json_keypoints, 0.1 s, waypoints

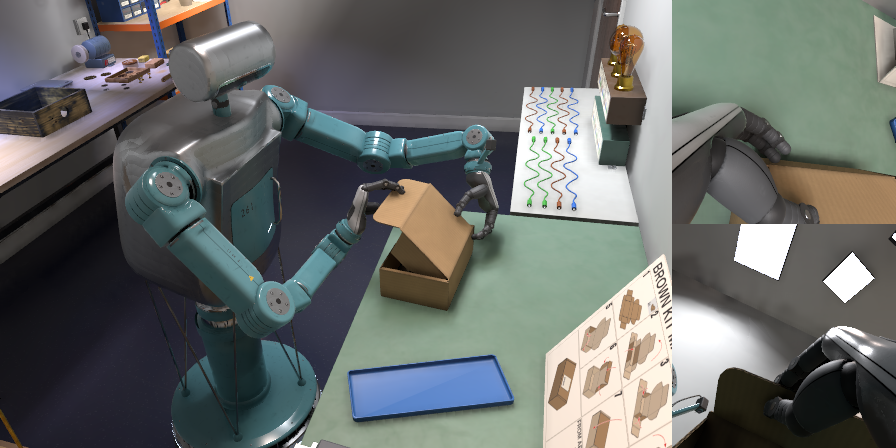R 472 132 951, 88 45 16, -18 1 98, 0, tips 16 38 123, 21 50 125, 6 49 124. L 628 180 859, -33 -89 -32, -64 -4 77, 60, tips 15 -10 124, 21 -84 126, 4 -84 125. Base. Camera 806 -968 1582, -35 77 -52, 93 37 -8
{"right": {"points": [366.3, 78.3, 932.5, 473.8, 131.8, 941.4, 470.2, 131.9, 961.1], "thumb": [16.2, 38.2, 123.1], "index": [21.1, 50.2, 124.9], "middle": [5.8, 49.1, 123.6]}, "left": {"points": [666.9, 286.8, 898.1, 602.0, 178.5, 889.7, 653.2, 182.0, 828.5], "thumb": [15.3, -9.5, 124.3], "index": [21.3, -84.2, 125.6], "middle": [4.3, -84.5, 125.2]}, "base": [0.0, 0.0, 0.000]}

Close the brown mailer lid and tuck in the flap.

{"right": {"points": [366.9, 78.9, 921.5, 474.7, 131.9, 929.2, 471.3, 132.1, 949.2], "thumb": [20.7, 72.9, 103.0], "index": [18.2, 24.1, 109.7], "middle": [5.0, 38.1, 117.2]}, "left": {"points": [667.0, 286.7, 897.8, 602.2, 178.5, 889.5, 653.3, 182.0, 828.3], "thumb": [15.1, -9.4, 124.3], "index": [21.2, -84.4, 125.6], "middle": [4.4, -84.3, 125.7]}, "base": [0.0, 0.2, -0.001]}
